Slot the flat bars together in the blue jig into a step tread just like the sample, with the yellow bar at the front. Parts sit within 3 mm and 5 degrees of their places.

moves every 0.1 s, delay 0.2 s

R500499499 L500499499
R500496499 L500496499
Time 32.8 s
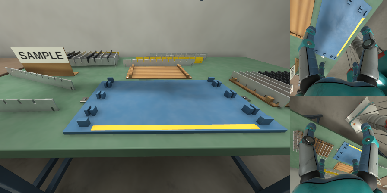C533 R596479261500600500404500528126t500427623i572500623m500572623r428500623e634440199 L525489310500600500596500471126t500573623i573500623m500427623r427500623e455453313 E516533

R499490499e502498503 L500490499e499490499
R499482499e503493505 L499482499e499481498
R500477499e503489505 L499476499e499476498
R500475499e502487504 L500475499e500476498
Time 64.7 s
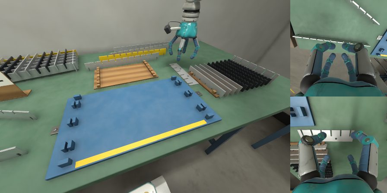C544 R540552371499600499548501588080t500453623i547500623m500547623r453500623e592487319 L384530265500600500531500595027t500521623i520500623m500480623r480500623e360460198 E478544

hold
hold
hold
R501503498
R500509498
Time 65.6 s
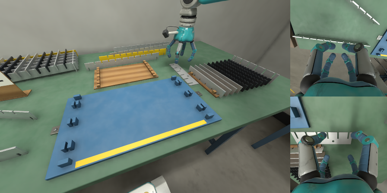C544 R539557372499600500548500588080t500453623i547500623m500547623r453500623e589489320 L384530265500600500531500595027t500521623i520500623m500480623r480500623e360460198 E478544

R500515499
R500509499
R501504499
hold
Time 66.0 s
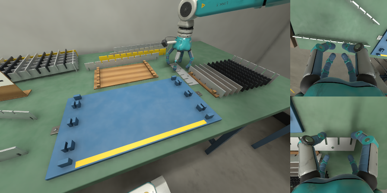C544 R539565371499600499548501588080t500453623i547500623m500547623r453500623e587493319 L384530265500600500531500595027t500521623i520500623m500480623r480500623e360460198 E478544

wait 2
R500499500
R500500500
R499500500
R500501499
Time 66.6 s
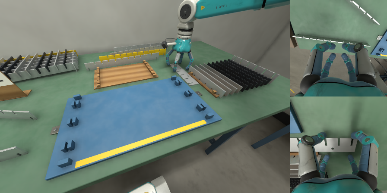C544 R539566372499600499548501588080t500453623i547500623m500547623r453500623e586494319 L384530265500600500531500595027t500521623i520500623m500480623r480500623e360460198 E478544

R500501499
hold
R500500499
R500500499
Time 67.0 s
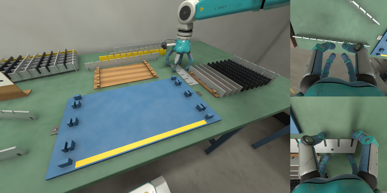C544 R539567372499600499548501588080t500453623i547500623m500547623r453500623e586495319 L384530265500600500531500595027t500521623i520500623m500480623r480500623e360460198 E478544

R501501499
hold
R500499499
hold
hold
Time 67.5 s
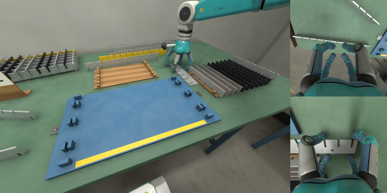C544 R539568372499600499548501588080t500453623i547500623m500547623r453500623e586495319 L384530265500600500531500595027t500521623i520500623m500480623r480500623e360460198 E478544

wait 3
R501499500
Ri500500501
R501500500
hold
R500501499
hold
R501501499i501500500
hold
hold
Rt500505500i495500500m500495500r505500500
hold
Rt500505500m500495500r505500500
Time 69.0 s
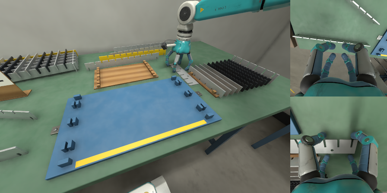C544 R539568372498600500548501588080t500453623i547500623m500547623r453500623e586495319 L384530265500600500531500595027t500521623i520500623m500480623r480500623e360460198 E478544

Rt500505500i495500500m500495500r505500500
Rt500505500i495500500m500495500r505500500
Rt500505500i495500500m500495500r505500500
Rt500505500i495500500m500495500r505500500
Rt500503500i495500500m500495500r505500500
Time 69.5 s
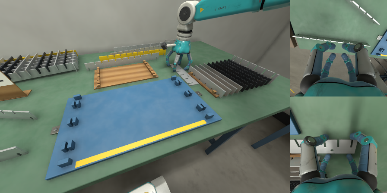C544 R539568372499600500548501588067t500461623i543500623m500541623r459500623e586495319 L384530265500600500531500595027t500521623i520500623m500480623r480500623e360460198 E478544

Rt500500499i495500500m500495500r505500500
Rt500499500i495500500m500495500r505500500
Ri495500500m500495500r505500500
Ri495500500m500495500r505500500
Ri501500500m500494500r505500500
Ri501500500r505500500
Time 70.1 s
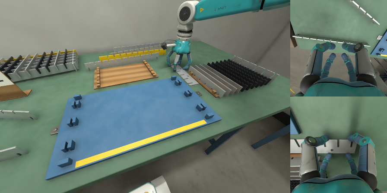C544 R539568372499600500548501588061t500462623i537500623m500536623r464500623e586495319 L384530265500600500531500595027t500521623i520500623m500480623r480500623e360460198 E478544

Rm500494500r506500500
Rm500494500
Rr506500500
Rm500493499r507500499
Rm500493499r507500499
R499501499t500503499i496500499m500494498r506500498
Rt500512497i484500496m500483494r518500494
Rt500520494i473500491m500472488r528500488
Rt500522493i468500489m500468485r532500485
R500501498
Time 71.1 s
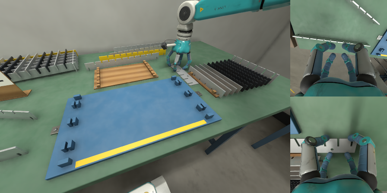C544 R539567372499600499548501588056t500463623i538500623m500533624r468500624e586495319 L384530265500600500531500595027t500521623i520500623m500480623r480500623e360460198 E478544

hold
hold
R500499499
R500498499
R500497499
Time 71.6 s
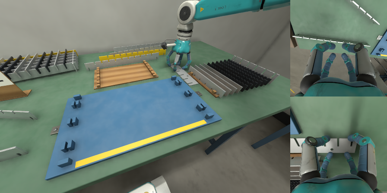C544 R539567372499600499548501588054t500464623i538500623m500532623r468500623e586495319 L384530265500600500531500595027t500521623i520500623m500480623r480500623e360460198 E478544

R501496499
R501492499
R500489499
R500487500
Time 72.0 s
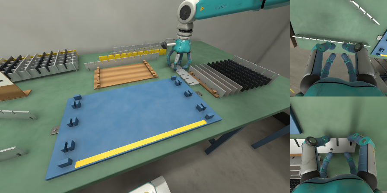C544 R539567372499600499548501588053t500464623i538500623m500530623r468500623e586494319 L384530265500600500531500595027t500521623i520500623m500480623r480500623e360460198 E478544

R500487500
R501490499
hold
hold
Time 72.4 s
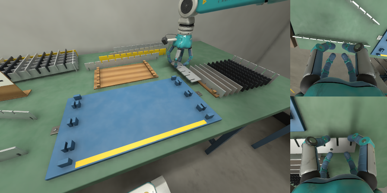C544 R539562372499600499548501588053t500464623i538500623m500530623r468500623e587492319 L384530265500600500531500595027t500521623i520500623m500480623r480500623e360460198 E478544

hold
R496495498500500501500 L504495501501498499500t500501500i502500500m500498500r498500500
R492490495499499502500 L509491504501494497500
R484485490498499504500 L517488507502489494500
R476483485497499507500 L524488511503485492500
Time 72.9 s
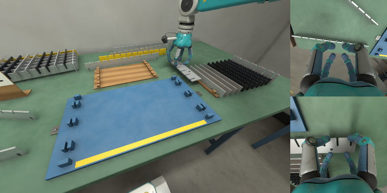C544 R538561371498600499548502588053t500464623i538500623m500530623r468500623e588492319 L385529265501600501529499596028t500521623i521500623m500479623r479500623e360460198 E478544

R467480480496499509500 L531488515503481489500
R461479476496499511500 L536489518502477486500
R456478474495498512500 L539489519501475485500
R454479473495498513500 L539490519501475484500
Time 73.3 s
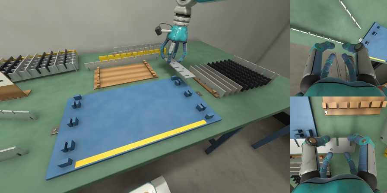C544 R526553364487599495546511588053t500464623i538500623m500530623r468500623e588490320 L397524271514599506504493600030t500522623i522500623m500478623r478500623e360460201 E478544

R453479472495498513500 L540491519500475483500
R453480471495498513500 L540491519498476483500
R453480472495499513500 L540492520496476483500e504506521
R453481472495499513500 L540493520495476482500e504506520
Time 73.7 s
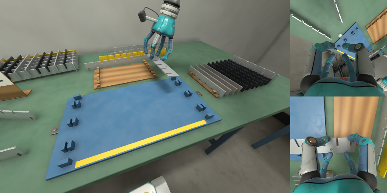C544 R506544353469594487540525588052t500464623i538500623m500530623r468500623e585491320 L414521280533593515466497594030t500522623i522500623m500478623r478500623e361463208 E478544

R452482472496498514500 L540493520495477481500
R453482472496498514500 L540494519494478481500
R454484472496498513500 L539495519492479480500
R456485474496499513500 L538496518492481481500
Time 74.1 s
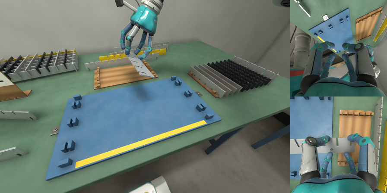C544 R485537341452585481532538587052t500464623i538500623m500530623r468500623e578494320 L432518289550583523437517576030t500522623i522500623m500478623r478500623e363467217 E478544

R461487477496499511500 L533497516493484483500
R469490481497499509500 L528498513493487486500
R478494486498499507500 L520500509495491489500
R487498491499500504500 L513501505497494493500
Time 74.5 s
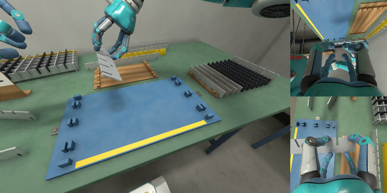C544 R466531330438575475523548585052t500464623i538500623m500530623r468500623e569498320 L448517297564571529428543554030t500522623i522500623m500478623r478500623e366472226 E478544

R494499495500500502500 L506501502
hold
L500499499500500500500
hold
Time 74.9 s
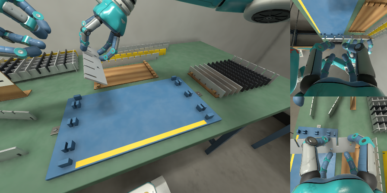C544 R461530327435571474520550585052t500464623i538500623m500530623r468500623e565501319 L452517299568567531428552547030t500522623i522500623m500478623r478500623e368475230 E478544

hold
hold
hold
L501498499
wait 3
L504502500
L507507502
L511513505501500500500
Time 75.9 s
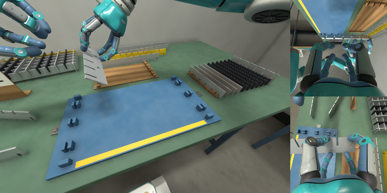C544 R461530327435571474520550585052t500464623i538500623m500530623r468500623e565501319 L453517299568567530428552547030t500522623i522500623m500478623r478500623e368475230 E478544

L515518507502500499500
L518520507502500499500
L518519507
L515514506501500500500
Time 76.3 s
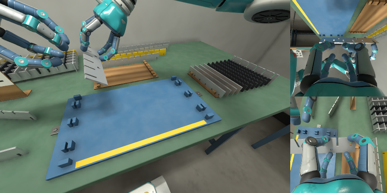C544 R461530327435571474520550585052t500464623i538500623m500530623r468500623e565501319 L458524302569566531429552548030t500522623i522500623m500478623r478500623e370479233 E478544

L511509504
L508506503
L507505502e504500506
hold
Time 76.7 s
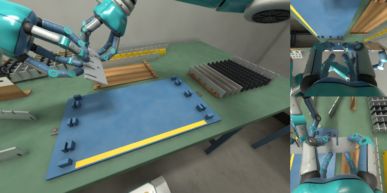C544 R461530327435571474520550585052t500464623i538500623m500530623r468500623e565501319 L464530304569565532429551548030t500522623i522500623m500478623r478500623e374484239 E478544

hold
hold
Lt500495500i495500500m500505500r505500500
hold
Lt500495500i495500500m500505500r505500500
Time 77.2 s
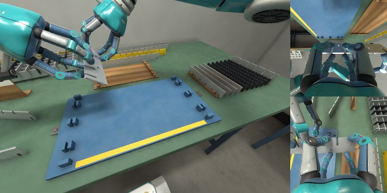C544 R461530327435571474520550585052t500464623i538500623m500530623r468500623e565501319 L465531305569565532429551548030t500521623i522500623m500478623r478500623e375484240 E478544

Lt500495500i495500500m500505500r505500500
Lt500495500i495500500m500505500r505500500
Lt500495500i495500500m500505500r505500500
Lt500495500i495500500m500505500r505500500
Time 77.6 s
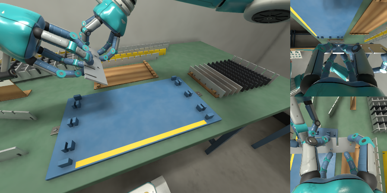C544 R461530327435571474520550585052t500464623i538500623m500530623r468500623e565501319 L465531305569565532429551548017t500515623i516500623m500484623r484500623e375484240 E478544

Lt500495500i495500500m500505500r505500500
Lt500498500i495500500m500505500r505500500
Lt500500499i494500500m500501500r501500500
L501499499t500495498i494500497m500507497r506500497
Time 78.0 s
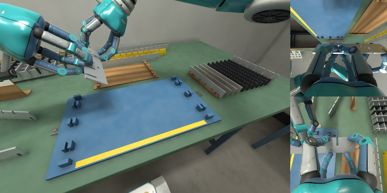C544 R461530327435571474520550585052t500464623i538500623m500530623r468500623e565501319 L465531305569565532429551548008t500510624i511500624m500489624r489500624e375484240 E478544

Lt500486492i484500489m500517489r517500489
Lt500480488i475500481m500526481r526500481
Lt500480486i473500479m500528479r528500479
Lt500481487i475500480r527500480
hold
Lm500526480
Li475500481
hold
R501499499t500518494i472500490m500475488r527500488
Rt500505499i488500497m500492497r510500497
Rt500490500i506500500m500513500r489500500
Rt500485500i513500500m500521500r481500500
Rt500483500i516500500m500524500r478500500
Rt500491500i511500500m500514500r486500500
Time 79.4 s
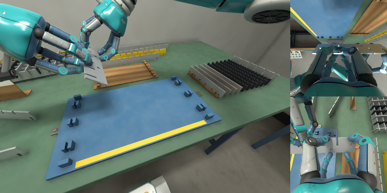C544 R461530327434571474520550584054t500463623i538500623m500531623r468500623e565501319 L465532305569565532429551548003t500507623i508500622m500491622r491500622e375484240 E478544

Ri504500500r495500500
hold
R501497499t500501500
R503494500
R507490502
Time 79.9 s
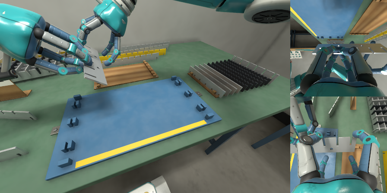C544 R461530327435571474520550585090t500448623i551500623m500551623r448500623e565501319 L465532305569565532429551548003t500507623i508500622m500491622r491500622e375484240 E478544

R512487504
R515483505
R517481506
R515482504
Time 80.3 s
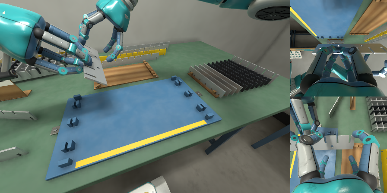C544 R464527328435571474520550585089t500449623i551500623m500551623r449500624e568499320 L465532305569565532429551548003t500507623i508500622m500491622r491500622e375484240 E478544

R512486503
R510490502500500499500t500508500i492500500m500492500r508500500
R511491501500501498500t500511500i488500500m500488500r511500500
R518493500500503495500t500510500i488500500m500488500r511500500
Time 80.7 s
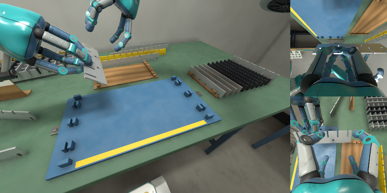C544 R470521331434571474520549585089t500449623i551500623m500551623r449500624e573496321 L465532305569565532429551548003t500507623i508500622m500491622r491500622e375484240 E478544

R529495500499504492500t500510500i488500500m500488500r512500500
R540498500500505489500t500511500i488500500m500488500r512500500
R550500501500507486500t500511500i488500500m500488500r513500500
R556502501500508484500t500512500i487500500m500488500r513500500
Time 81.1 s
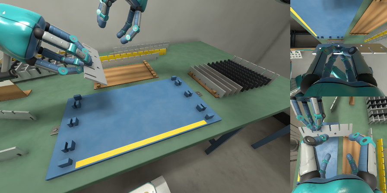C544 R478518331439575476526548584065t500461623i539500623m500539623r460500624e579492321 L465532305569565532429551548003t500507623i508500622m500491622r491500622e375484240 E478544

R559504501501508483500t500512500i488500500m500488500r512500500
R559505501501508483500t500505498i491500497m500491497r509500497
R560506501502509483500t500502500i496500499m500497499r504500499
R560507500503510484500t500504499i493500498m500494498r507500498
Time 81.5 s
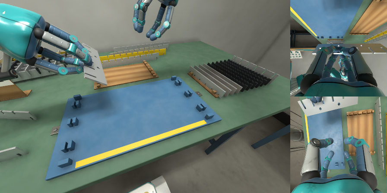C544 R502520332455588482545539580037t500475623i525500624m500526624r475500624e594485319 L465532305569565532429551548003t500507623i508500622m500491622r491500622e375484240 E478544

R559507500503510484500t500512496i485500494m500485494r516500494
R558508501503509484500t500500501i500500501m500500501r501500500
R557509501503509485500t500505498i492500497m500492497r508500497
R551509501504509487500t500495503i508500504m500507504r492500504
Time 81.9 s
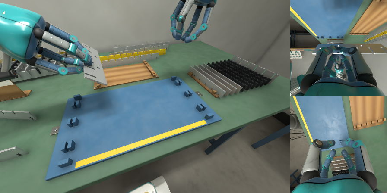C544 R528524333475596491564523573022t500482621i516500621m500517621r484500621e609478312 L465532305569565532429551548003t500507623i508500622m500491622r491500622e375484240 E478544

R543508500504507489500
R532507500503505491500t500496502
R521507500502503494500
R512505500501502497500
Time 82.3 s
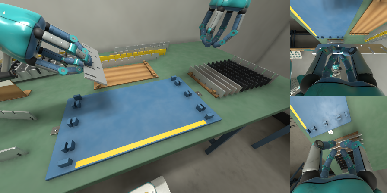C544 R550529334494600498576506565022t500481623i516500622m500517622r484500622e620472304 L465532305569565532429551548003t500507623i508500622m500491622r491500622e375484240 E478544

Ri501500500r499500500
Lm499526480r526500481
hold
hold
